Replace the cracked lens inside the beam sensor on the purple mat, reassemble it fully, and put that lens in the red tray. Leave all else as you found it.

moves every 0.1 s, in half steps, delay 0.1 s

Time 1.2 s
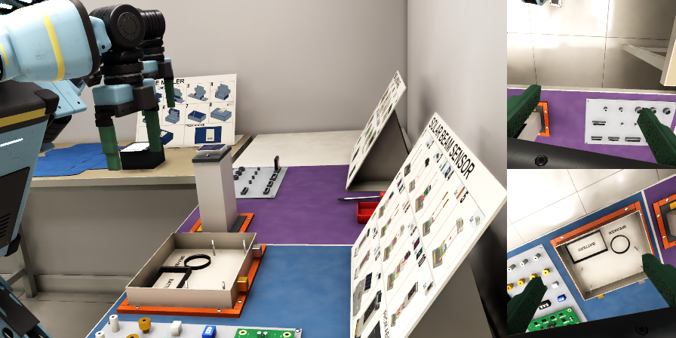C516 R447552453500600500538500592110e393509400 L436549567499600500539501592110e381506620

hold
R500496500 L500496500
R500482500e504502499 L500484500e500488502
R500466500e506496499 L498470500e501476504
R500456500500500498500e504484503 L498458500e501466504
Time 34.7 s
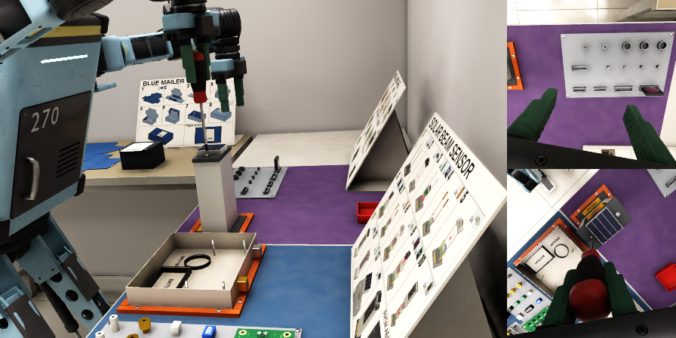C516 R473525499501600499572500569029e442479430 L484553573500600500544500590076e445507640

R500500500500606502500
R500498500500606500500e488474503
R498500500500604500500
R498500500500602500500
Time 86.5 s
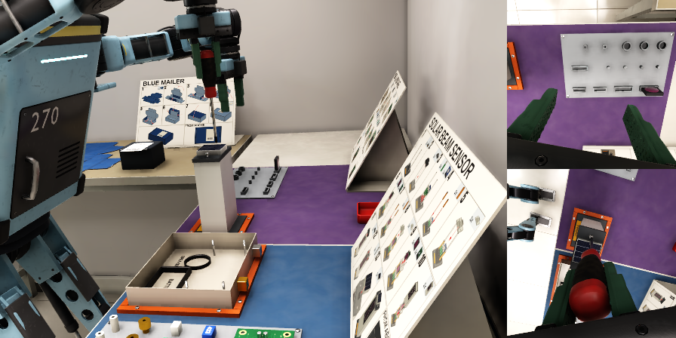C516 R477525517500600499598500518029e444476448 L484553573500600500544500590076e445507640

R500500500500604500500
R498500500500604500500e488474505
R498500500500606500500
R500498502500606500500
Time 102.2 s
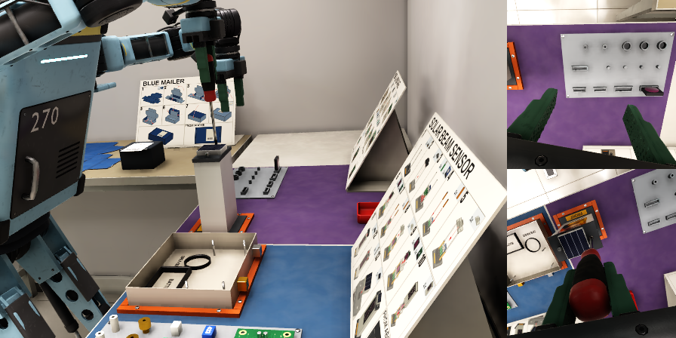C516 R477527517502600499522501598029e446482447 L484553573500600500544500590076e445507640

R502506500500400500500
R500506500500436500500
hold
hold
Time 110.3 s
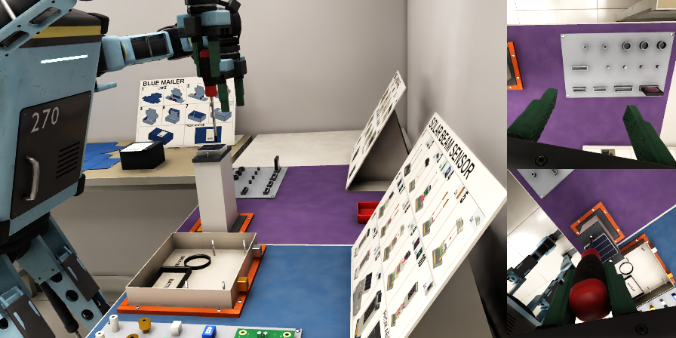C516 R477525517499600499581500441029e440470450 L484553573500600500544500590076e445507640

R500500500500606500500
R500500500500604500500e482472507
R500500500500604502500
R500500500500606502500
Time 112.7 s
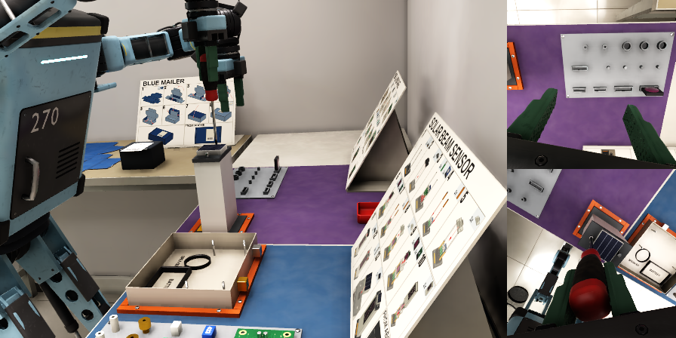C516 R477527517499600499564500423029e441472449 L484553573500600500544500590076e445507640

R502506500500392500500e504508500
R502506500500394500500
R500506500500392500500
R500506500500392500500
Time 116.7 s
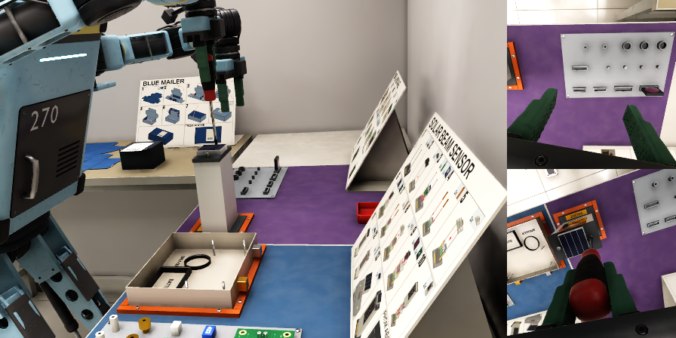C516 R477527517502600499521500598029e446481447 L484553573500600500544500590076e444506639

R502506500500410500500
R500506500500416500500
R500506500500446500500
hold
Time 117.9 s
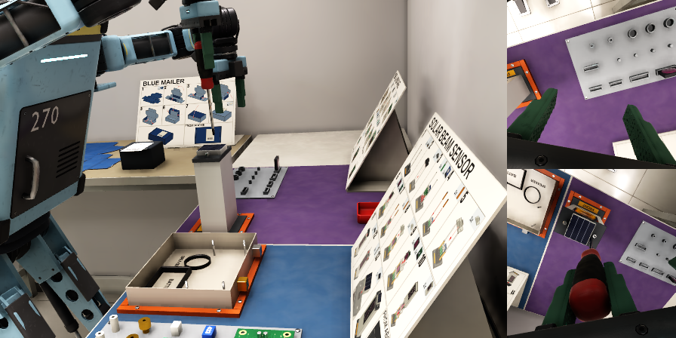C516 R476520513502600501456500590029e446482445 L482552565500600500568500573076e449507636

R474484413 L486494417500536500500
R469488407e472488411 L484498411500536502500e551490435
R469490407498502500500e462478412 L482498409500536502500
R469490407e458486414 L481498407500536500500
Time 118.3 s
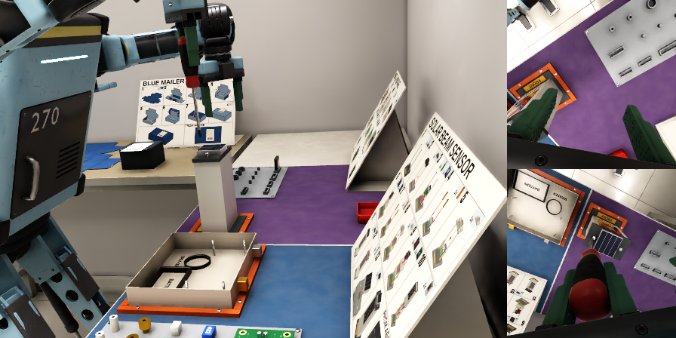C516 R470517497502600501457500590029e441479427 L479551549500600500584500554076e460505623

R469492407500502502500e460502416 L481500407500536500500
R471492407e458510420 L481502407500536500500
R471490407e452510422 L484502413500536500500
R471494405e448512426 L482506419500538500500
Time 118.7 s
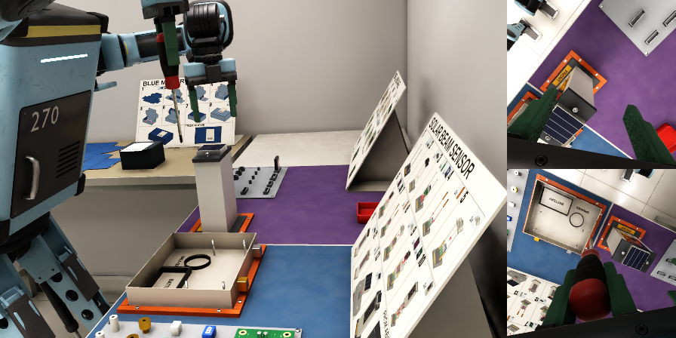C516 R463515474502600501458500591029e432479408 L474551526500600500597500525076e470504605

R471492407498502500500e445512431 L485506429500536500500
R469492407e441516433 L487508439500536500500
R472494411e439516439 L492514452500536500500
R474496417500502500500 L494516466500534500500
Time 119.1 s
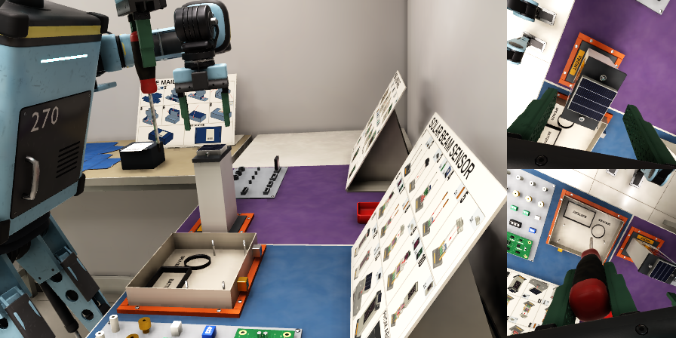C516 R456513453502600500459500591029e419482392 L471553511500600501600500497076e474504589

R479496433 L497518482498526500500
R486498455 L498518494498516500500
R493498478 L500512500500508500500
hold
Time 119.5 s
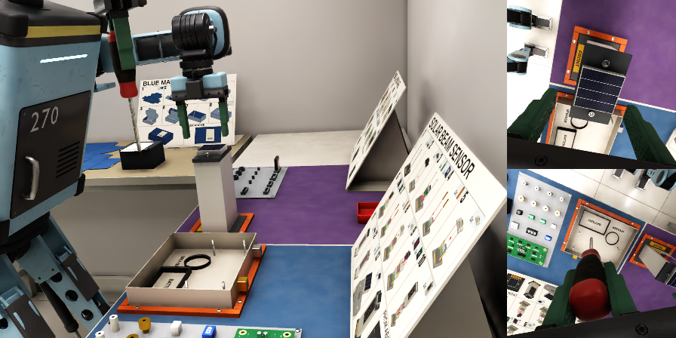C516 R452513440502600501460500591029e408486383 L470557507500600500598500480076e475507584

hold
hold
R500498500500502500500 L510516504
L516532505
L512542505
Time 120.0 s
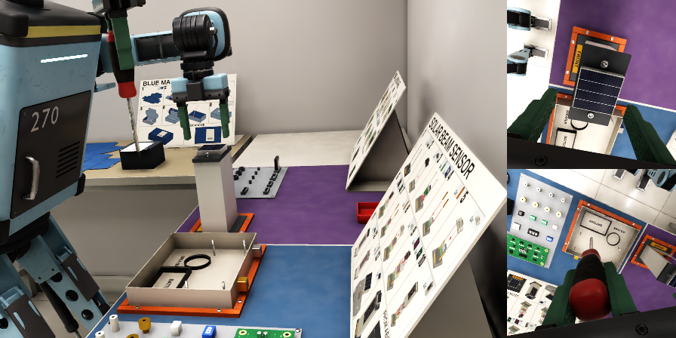C516 R452513440502600500460500592029e408486382 L471557507500600500598500479076e475507585

L504544502
R500500500 L500534500
L500520500
L500510500
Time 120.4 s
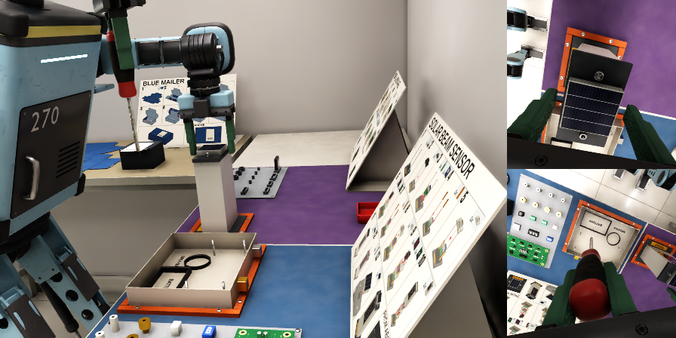C516 R452513440502600500460500592029e408486382 L473567508500600500598500480076e475512585

hold
hold
L500500500500502500496
hold
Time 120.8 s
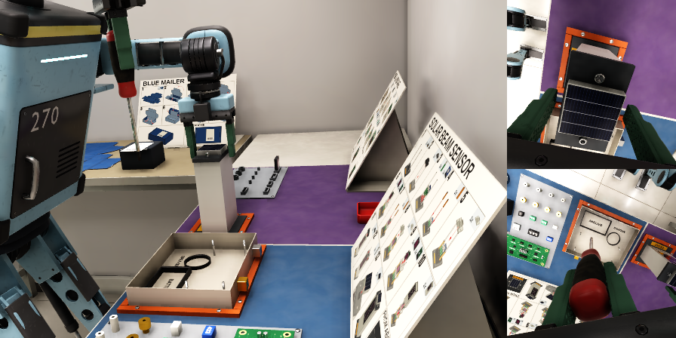C516 R452513440502600500460500592029e408486382 L473568508500600500598500480076e475513585

L500500500500500500496
hold
L500500500500500500496
hold
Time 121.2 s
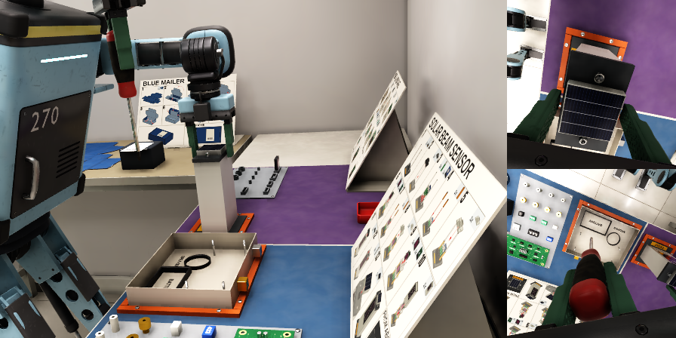C516 R452513440502600500460500592029e408486382 L473568508500600500598500479068e475513585

L500500500500500500496
hold
L500500500500500500496
hold
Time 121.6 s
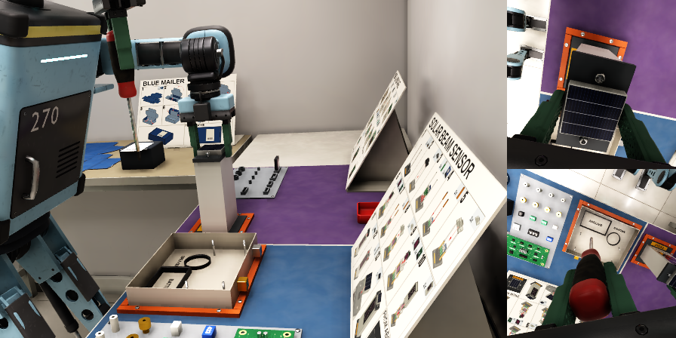C516 R452513440502600500460500592029e408486382 L473568508500600500598500479060e475513585

L500500500500500500496
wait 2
L500490500
L500484500
L500488500
L500494500
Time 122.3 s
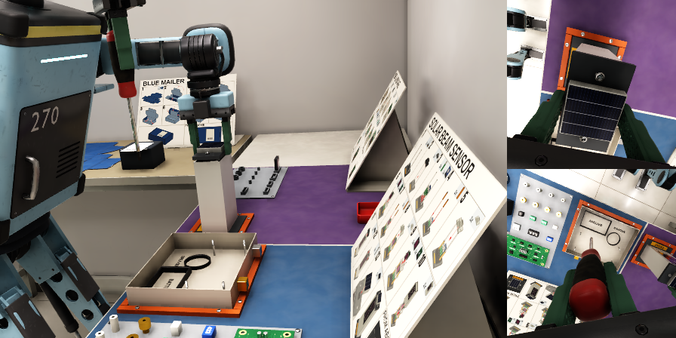C516 R452513440502600500460500592029e408486382 L473566508500600500598500479060e475512585

hold
hold
L500484500
L504468500
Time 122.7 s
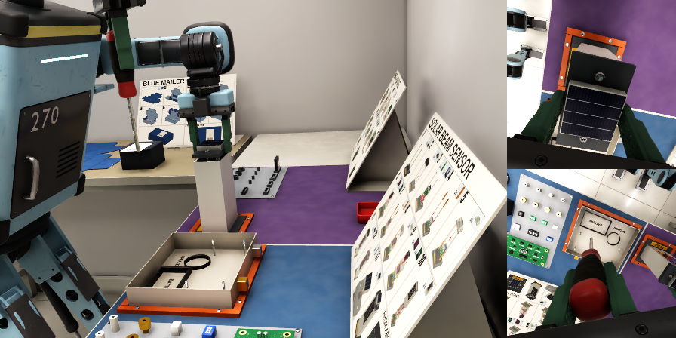C516 R452513440502600500460500592029e408486382 L473566508500600500598500479060e475512585

L532466506
L565478513
L585502518
L591528520500498500500e500508506
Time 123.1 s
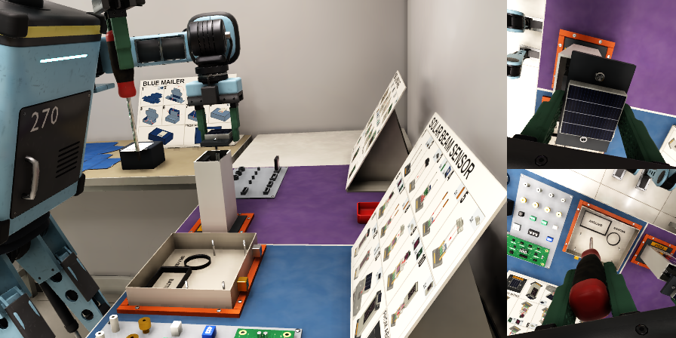C516 R452513440502600500460500592029e408486382 L480560509500600500598500479060e475509586

L593546519e500516500
L591552518e500522492
L587556516e501526486
L585564516500500500500e501530480
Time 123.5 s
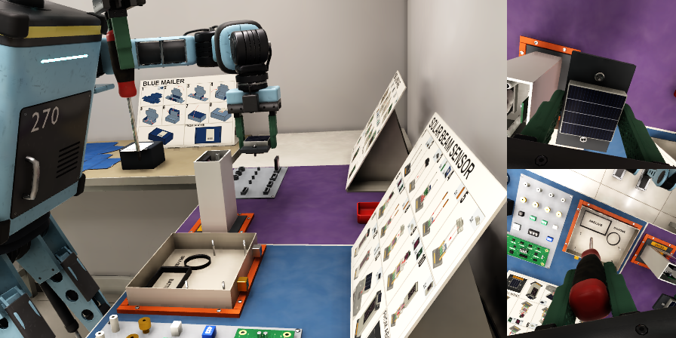C516 R452512440502600500460500592029e408486382 L501568513499600500598501480060e475513586

L581568516e501532472
L577568514e498530464
L571578513e498536456
L565584511
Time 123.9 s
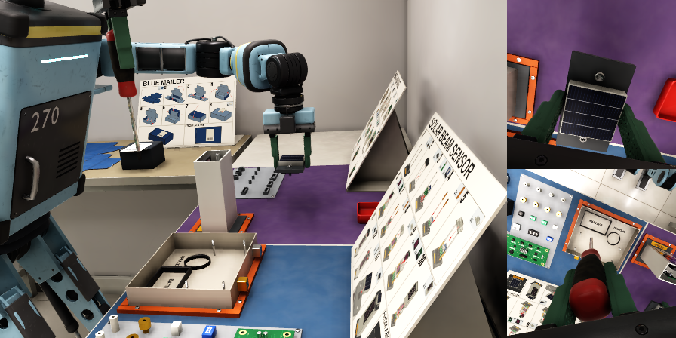C516 R452512440502600500460500592029e408486382 L519583517499600500598501480060e475519579

L551588510
L536584506
L520572501
L506554498
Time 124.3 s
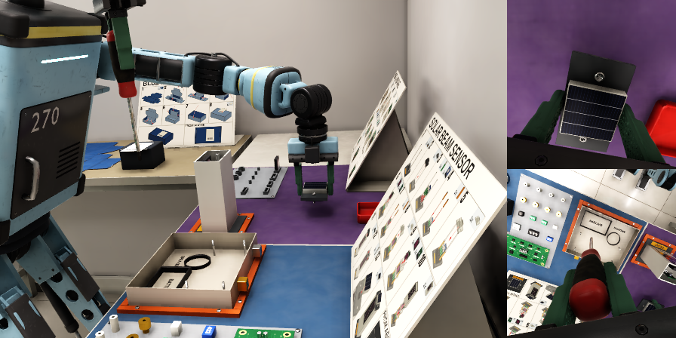C516 R452513440502600500460500592029e408486382 L530601519499600500598501480060e473529568

L500534498
L500522500500500500516
L500512500
hold
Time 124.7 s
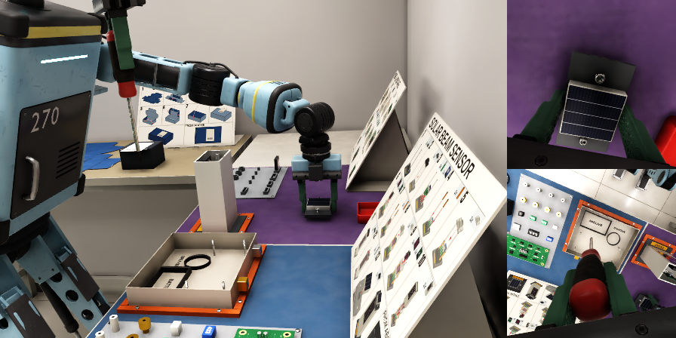C516 R452513440502600500460500592029e408486382 L531610519500600500598500480060e471533563

hold
hold
hold
L500482500
L500460500
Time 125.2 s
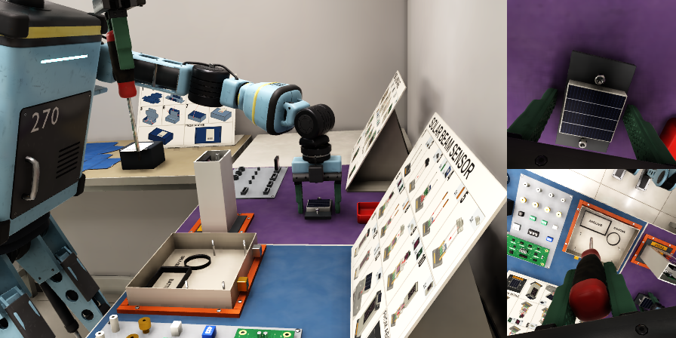C516 R452513440502600500460500592029e408486382 L531610519500600500598500480076e471534562

L496432498
L488414497e514450541
L474404495
L454408492
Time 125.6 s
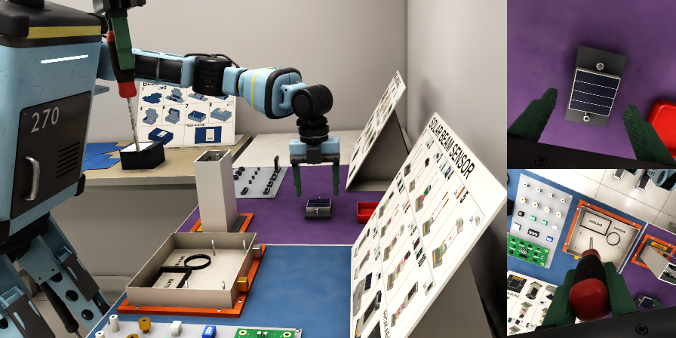C516 R452513440502600500460500592029e408486382 L530597519500600500598500480076e474526569

L437414489500500500500
L427422488
L419432484e500464538
L413438482
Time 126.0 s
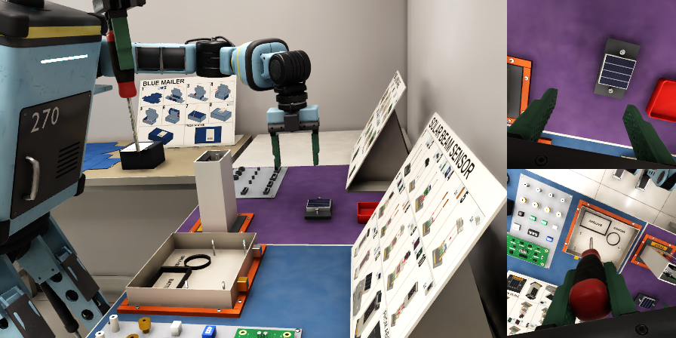C516 R452513440502600500460500592029e408486382 L520580517501600500598499480076e475518581

L407448483
L403454481
L401462479
L401468479e500482500
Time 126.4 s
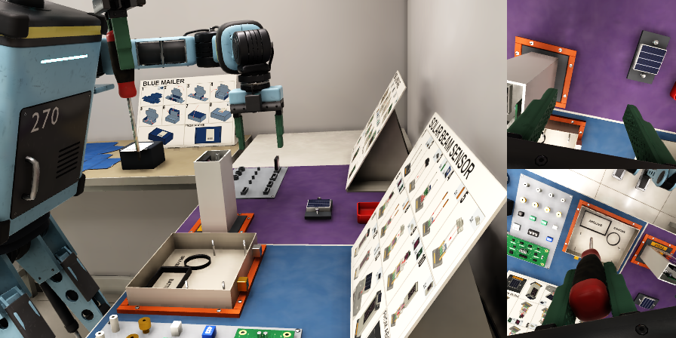C516 R452513440502600500460500592029e408486382 L497566513500600500598500480076e475512587

L403482481500500500500e500484496
L413494482
L441510487
L474520493
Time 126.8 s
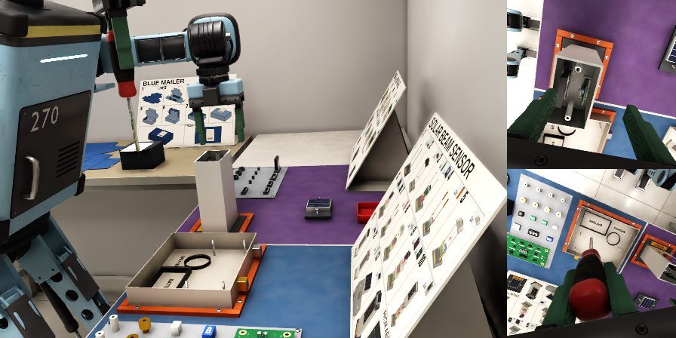C516 R452512440502600500460500592029e408486382 L477561509501600500598499480076e475509586

L492516496
hold
hold
hold
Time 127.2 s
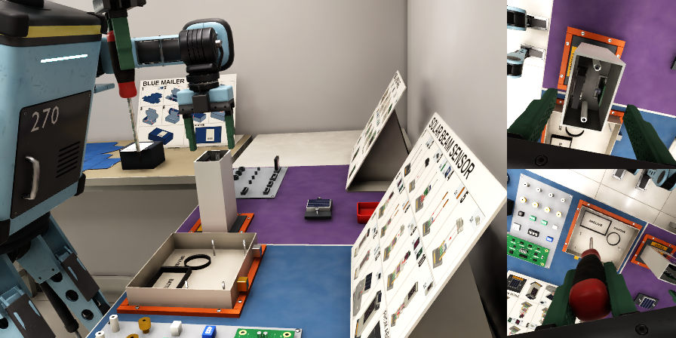C516 R452513440502600500460500592029e408486382 L473564508500600500598500480076e475511585

L498512502
L498528502500502502500
L498542502
L500550500
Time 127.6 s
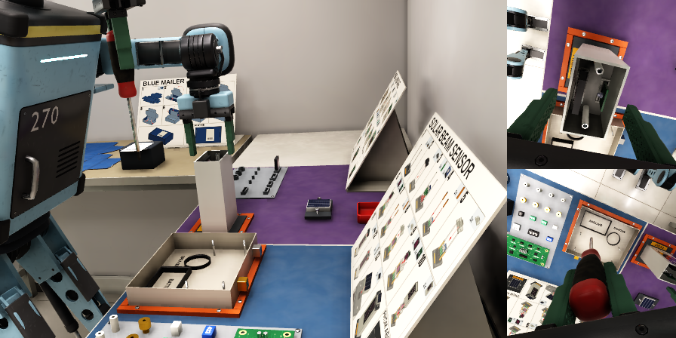C516 R452513440502600500460500592029e408486382 L473568508499600500598501479076e475513585

L500546500
L500534500
L500524500
L500516500
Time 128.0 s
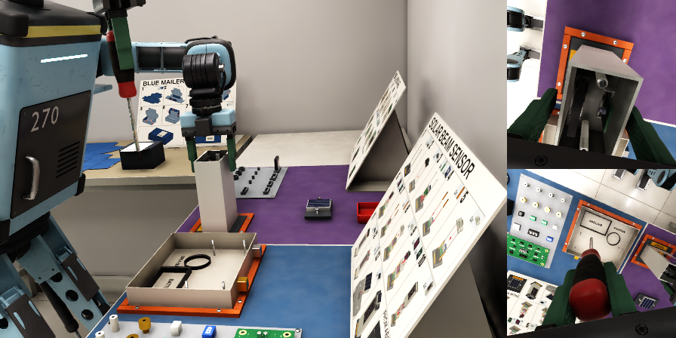C516 R452513440502600500460500592029e408486382 L472576508499600500598501479076e474518585

L500508500
hold
L500500500
L500500500500500500494
hold
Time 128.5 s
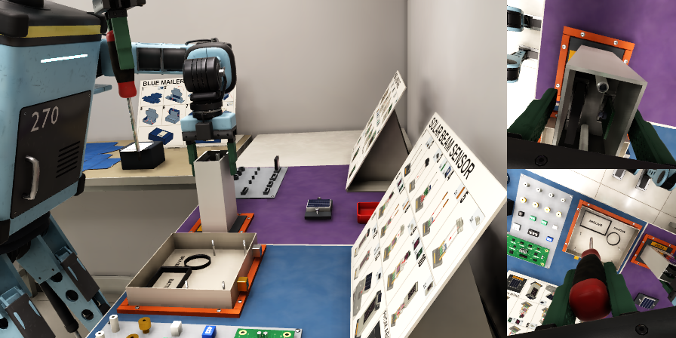C516 R452513440502600500460500592029e408486382 L473578508499600500598501479076e474519585

L500500500500500500494
hold
L500500500500500500494
hold
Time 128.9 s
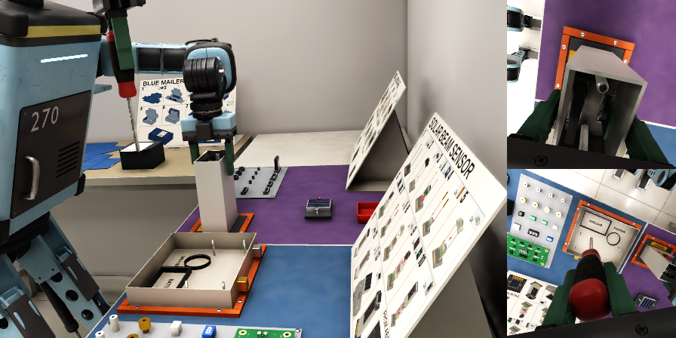C516 R452513440502600500460500592029e408486382 L473578508499600500598501479064e474519585

L500500500500500500494
hold
hold
hold
hold
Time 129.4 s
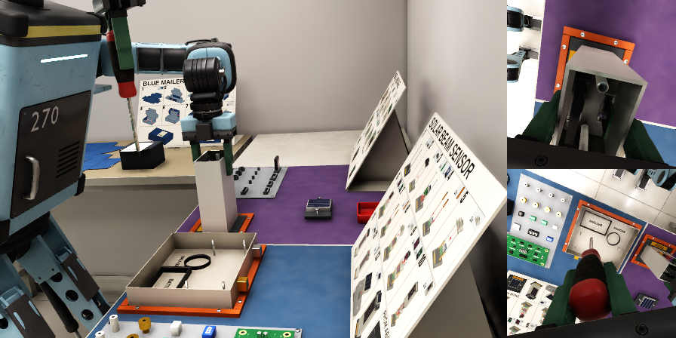C516 R452513440502600500460500592029e408486382 L473578508499600500598501479058e474519585

hold
L500484500
L500466500
L500448500e504466502
L498438500
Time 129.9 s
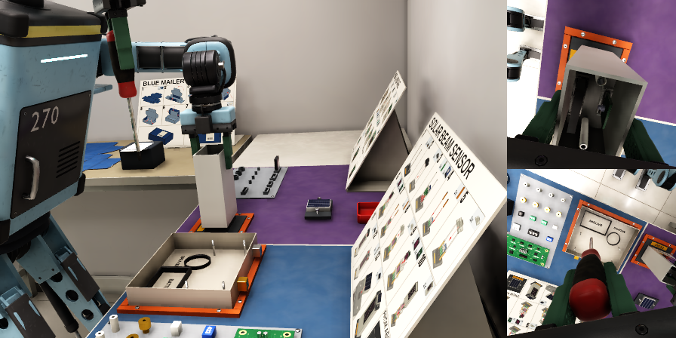C516 R452513440502600500460500592029e408486382 L473575508499600500598501479058e474518585

L498432500
L500432500
L500432500
L500432500
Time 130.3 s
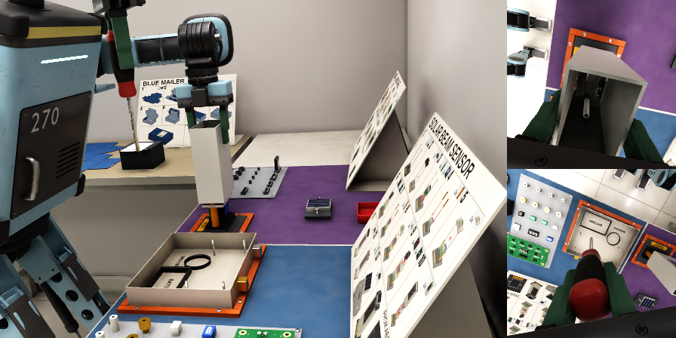C516 R452512440502600500460500592029e408486382 L472561508499600500598501479058e475510585

L498434500
L498434500e496458500
L500432500
L500436500
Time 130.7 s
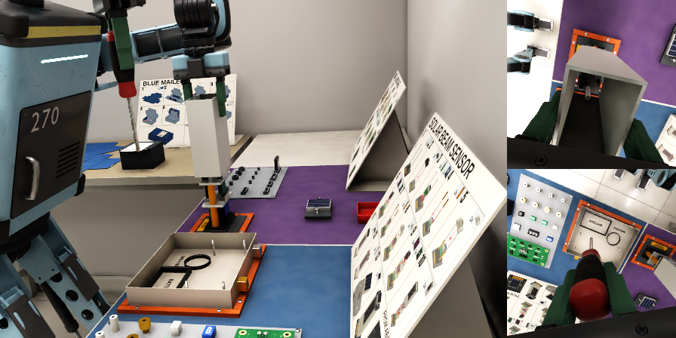C516 R452512440502600500460500592029e408486382 L473544509500600500598500479058e475501585

L498454500
L500466500e496472500
L500482500e496476502
hold
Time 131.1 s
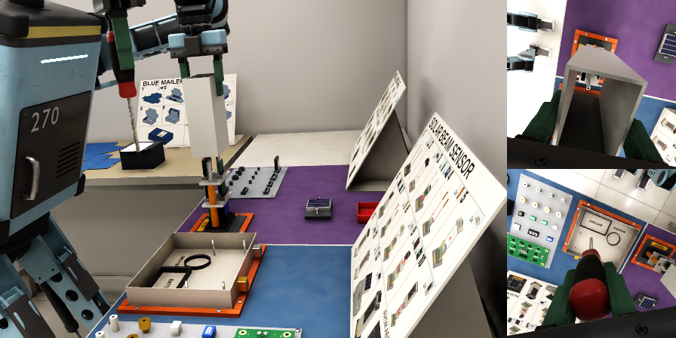C516 R452513440502600500460500592029e408486382 L472535508499600500598501479058e474495584

hold
hold
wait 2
L512488497
L528480495
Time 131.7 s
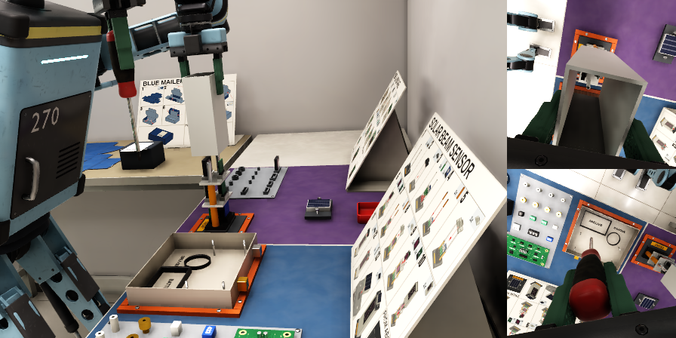C516 R452513440502600500460500592029e408486382 L472534508499600500598501479058e473493584

L552492489
L575514484
L581542484500498500500
L575564486
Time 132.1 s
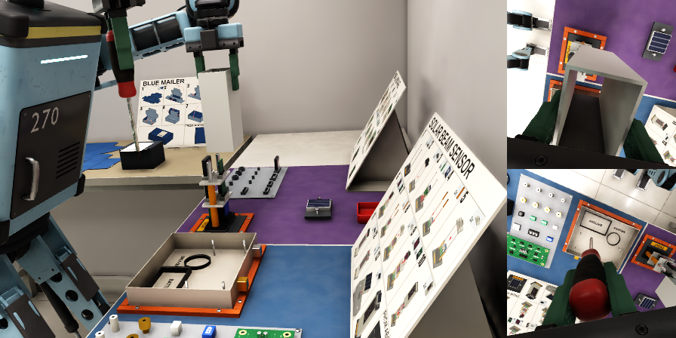C516 R452513440502600500460500592029e408486382 L481533507499600500598501479058e474494581

L564580489e505536484
L550588490e505538484
L538594492e503546488
L526602495e504552492
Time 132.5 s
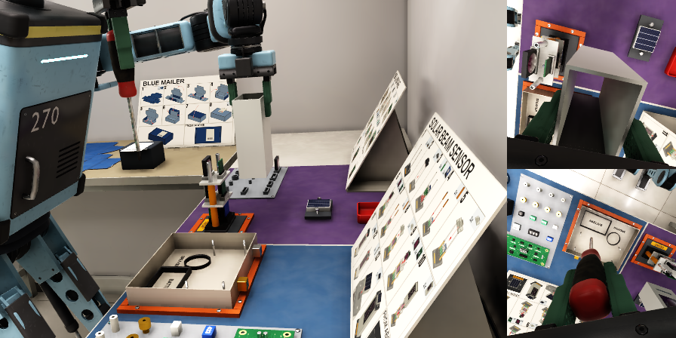C516 R452512440502600500460500592029e408486382 L497547504499600500598501480058e475502577

L518598495e502548494
L510596498e500550494
L504572500e498538496
L500554500e498526498
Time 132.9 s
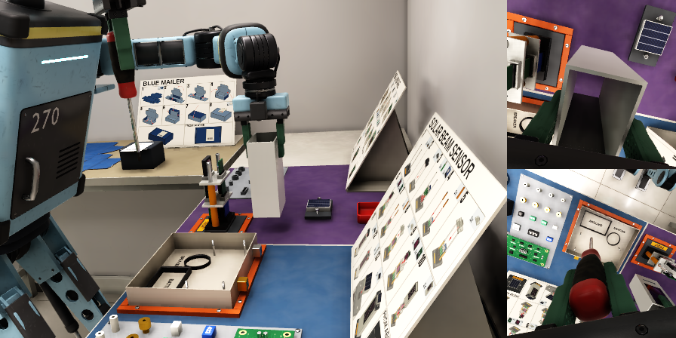C516 R452513440502600500460500592029e408486382 L502572502500600500598500480058e476513575

L498534500
L500520500500500500517
L500508500
hold
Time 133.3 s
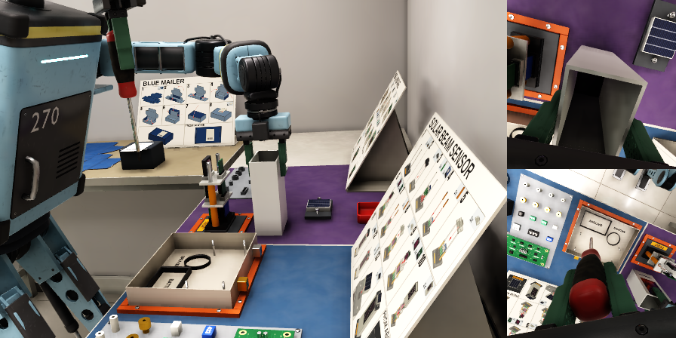C516 R452513440502600500460500592029e408486382 L502580502500600500598500480058e475517574

hold
hold
hold
L500484500
L500466500
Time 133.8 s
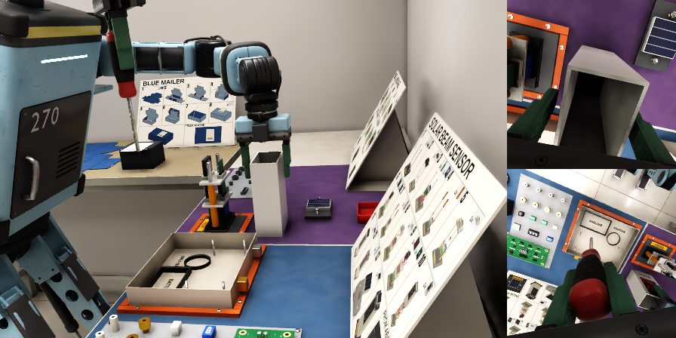C516 R452513440502600500460500592029e408486382 L502581502500600500598500480075e475518574

L498444500
L490430502500500500493
L460432508
L431448513e500468534
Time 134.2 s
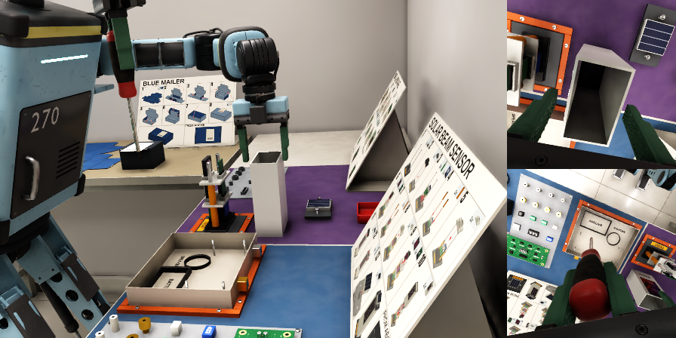C516 R452513440502600500460500592029e408486382 L502571502500600500598500480075e476512575

L413464518500500500496
L407480519500500500495
L413498516
L425514516
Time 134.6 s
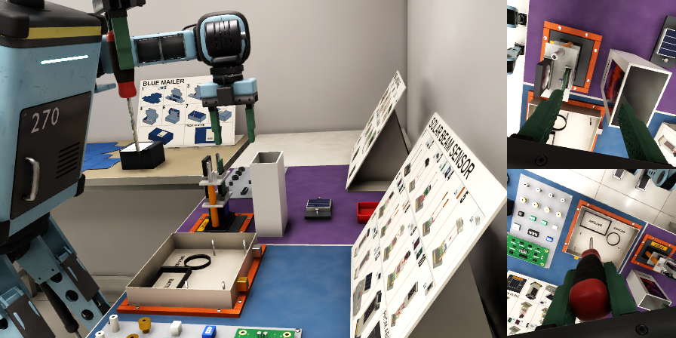C516 R452513440502600500460500592029e408486382 L483561506500600499598500480063e475508583

L454524510
L482526503
L496518500
L500506500500500500500
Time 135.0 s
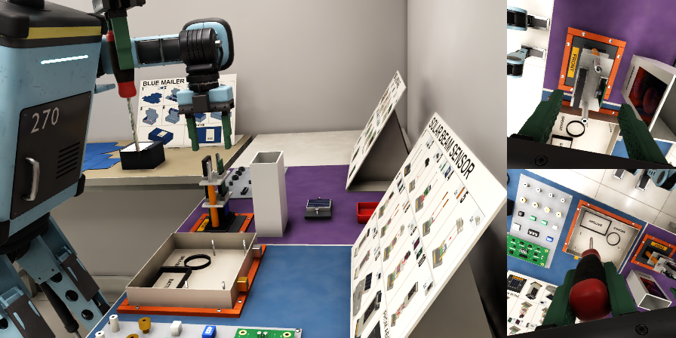C516 R452513440502600500460500592029e408486382 L473564509500600500598500480063e475510586

L500500500
hold
L500502500
L502512500
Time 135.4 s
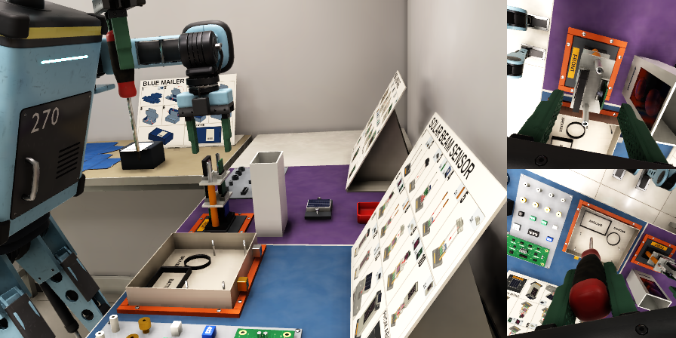C516 R452513440502600500460500592029e408486382 L473565509500600500598500480063e475511586

L502528500500502500500
L502544500e498516498
L502552500
L500546500
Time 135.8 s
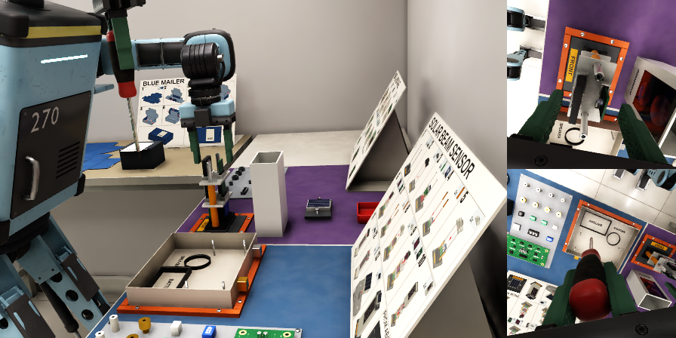C516 R452512440502600500460500592029e408486382 L473572508500600500598500479063e475513586

L500540500
L500526500
L500516500
hold
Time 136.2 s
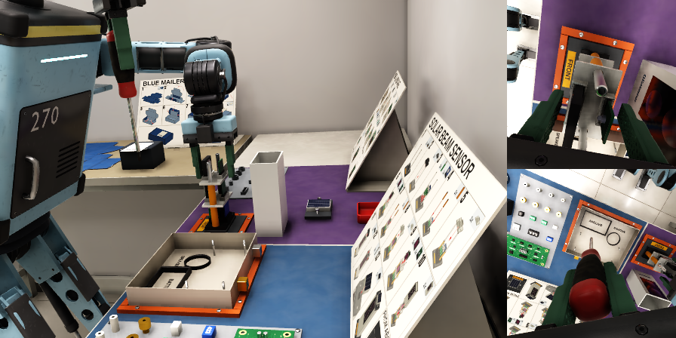C516 R452513440502600500460500592029e408486382 L473580508500600500598500479063e474518585

L500502500
L500500500500500500495
hold
L500500500500500500495
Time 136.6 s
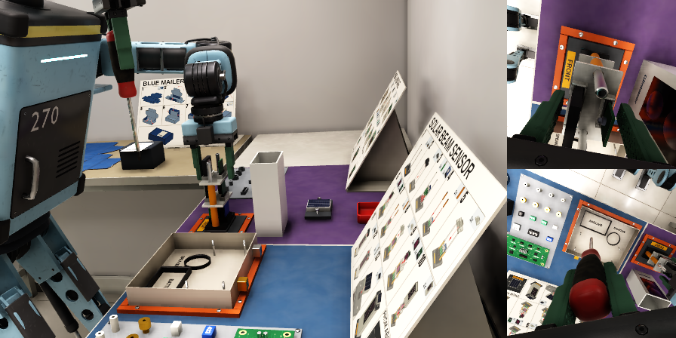C516 R452513440502600500460500592029e408486382 L473581508500600500598500479058e474518585

L500500500500500500495
L500500500500500500495
L500500500500500500495
L500500500500500500495
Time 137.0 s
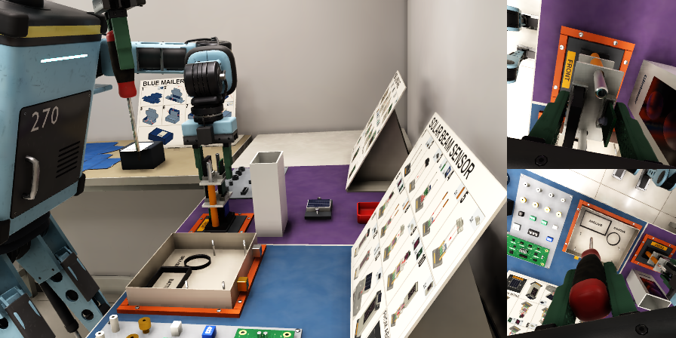C516 R452513440502600500460500592029e408486382 L473581508500600500598500479048e474518585

L502500500500500500495
hold
L502500500500500500495
hold
hold
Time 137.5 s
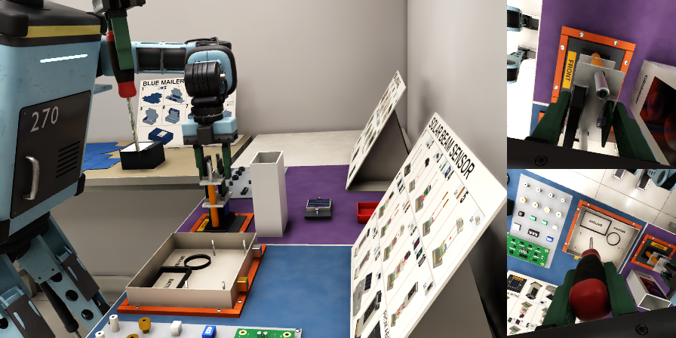C516 R452513440502600500460500592029e408486382 L473581508499600500598501479047e474518585

L500484500
L500464500
L500446498
L500438500
